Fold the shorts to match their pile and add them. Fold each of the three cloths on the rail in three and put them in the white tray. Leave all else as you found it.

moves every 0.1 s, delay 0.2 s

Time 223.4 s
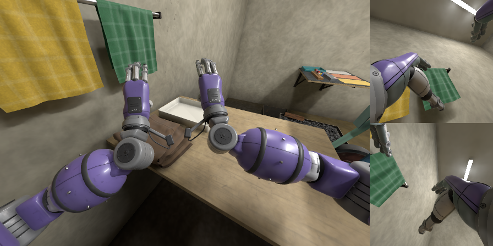C534 R514531359487505599498400504096t515488623i521606624m504606625r488607622e590559278 L471532348488503599501600497096t515512623i521394624m504394625r488393621e411581271 E506534

R500498501514503502500 L500498490514502502500
R499498501513502502500 L499499490514502501500
R500498501513502501500 L499500490513503501500
R500498501512503501500 L498500490512502501500
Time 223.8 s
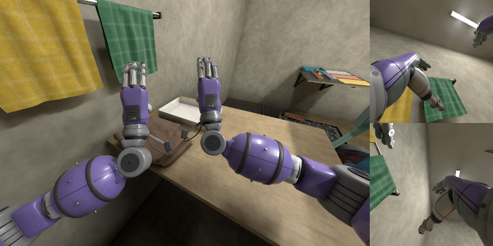C534 R514529359492484598501401484096t515488623i521606624m504606625r488607622e585563280 L471531344492483598499599517096t515512623i521394624m504394625r488393621e409582268 E506534

R500500501510503501500 L498500491509501501500
R499500500507501501500 L499500494507501500500
R500500500504500501500 L499500497504501500500
L500500499
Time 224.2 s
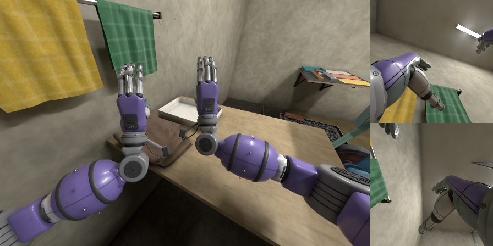C534 R514528359495468595501405468096t515488623i521606624m504606625r488607622e580565281 L470530340495468595498595532096t515512623i521394624m504394625r488393621e407582266 E506534

hold
hold
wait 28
B500499507
B499496519
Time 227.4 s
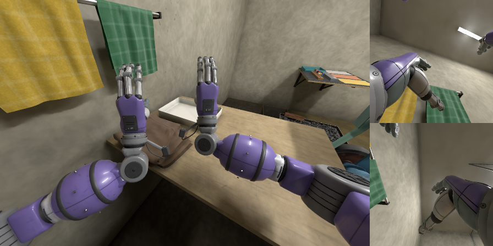C534 R514528359495466594502406466096t515488623i521606624m504606625r488607622e579566282 L470530339496466594498594534096t515512623i521394624m504394625r488393621e407582266 E506534

B499493533
B498490545
R500500500 B498488555
B498486565
